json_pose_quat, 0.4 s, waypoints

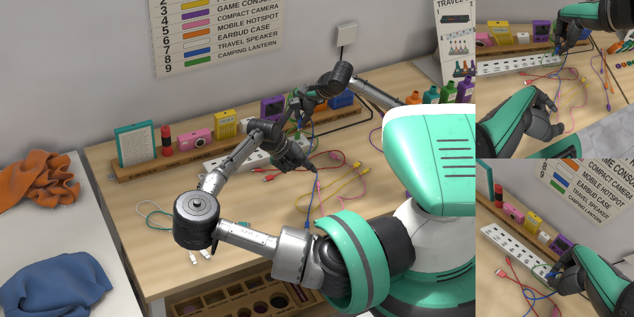R 647 -31 158, -5 10 -99, 99 13 -4, 0, tips 15 37 124, 16 56 126, 6 45 63, -10 42 56, -22 42 51. L 471 41 156, -47 -60 -65, -84 10 53, 13, tips 15 -27 125, 15 -67 126, 6 -43 74, -10 -40 66, -21 -39 59. Base. Camera -589 734 1324, 67 -31 -67, -41 -91 1
{"right": {"position": [0.647, -0.031, 0.158], "rotation": [0.054, -0.661, -0.748, -0.021], "gripper": 0.000, "thumb": [0.015, 0.037, 0.124], "index": [0.016, 0.056, 0.126], "middle": [0.006, 0.045, 0.063], "ring": [-0.010, 0.042, 0.056], "little": [-0.022, 0.042, 0.051]}, "left": {"position": [0.471, 0.041, 0.156], "rotation": [0.419, 0.671, -0.610, 0.029], "gripper": 0.013, "thumb": [0.015, -0.027, 0.125], "index": [0.015, -0.067, 0.126], "middle": [0.006, -0.043, 0.074], "ring": [-0.010, -0.040, 0.066], "little": [-0.021, -0.039, 0.059]}, "base": [0.000, 0.000, 0.000]}

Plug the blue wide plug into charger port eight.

{"right": {"position": [0.711, -0.030, 0.133], "rotation": [0.003, -0.709, -0.705, -0.004], "thumb": [0.016, 0.048, 0.121], "index": [0.018, 0.045, 0.122], "ring": [-0.011, 0.042, 0.056], "little": [-0.021, 0.042, 0.051]}, "left": {"position": [0.458, 0.031, 0.164], "rotation": [0.237, 0.703, -0.670, 0.013], "gripper": 0.014, "index": [0.015, -0.066, 0.126], "middle": [0.006, -0.044, 0.074]}}
